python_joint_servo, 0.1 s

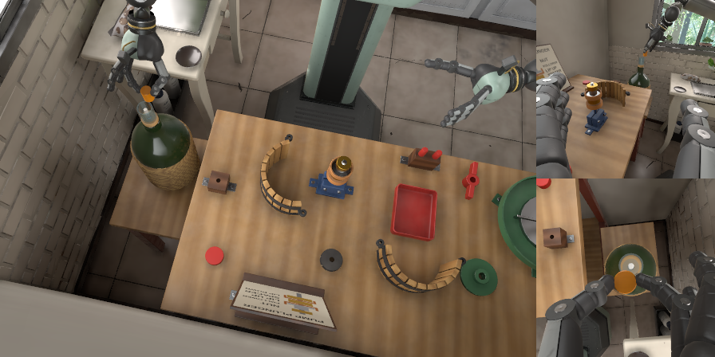R joints 113 99 -98 122 -78 -8 -155, 457 -501 209, 49 -2 -87, -5 -100 0, 21, tips 0 -21 145, 23 77 145, 0 18 146, -23 78 145. L joints -34 49 39 139 -48 35 146, 363 185 281, 33 -94 -7, -94 -33 -3, 126, tips 0 76 145, 23 -74 147, 0 -74 147, -23 -74 147. Torso joints 706. Camera 950 -135 1089, -34 -3 -94, -19 98 3
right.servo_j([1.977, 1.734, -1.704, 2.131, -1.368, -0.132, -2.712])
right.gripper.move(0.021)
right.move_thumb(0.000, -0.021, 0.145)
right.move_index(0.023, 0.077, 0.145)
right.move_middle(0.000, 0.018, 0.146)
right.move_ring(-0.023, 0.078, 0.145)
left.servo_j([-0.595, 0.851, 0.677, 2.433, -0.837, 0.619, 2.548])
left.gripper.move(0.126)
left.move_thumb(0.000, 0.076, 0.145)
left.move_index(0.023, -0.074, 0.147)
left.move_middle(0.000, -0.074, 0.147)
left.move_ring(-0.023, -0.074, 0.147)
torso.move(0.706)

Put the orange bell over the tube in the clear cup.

right.servo_j([1.951, 1.697, -1.723, 2.067, -1.322, -0.141, -2.743])
right.gripper.move(0.006)
right.move_thumb(0.000, -0.013, 0.142)
right.move_index(0.023, 0.078, 0.145)
right.move_middle(0.000, 0.008, 0.143)
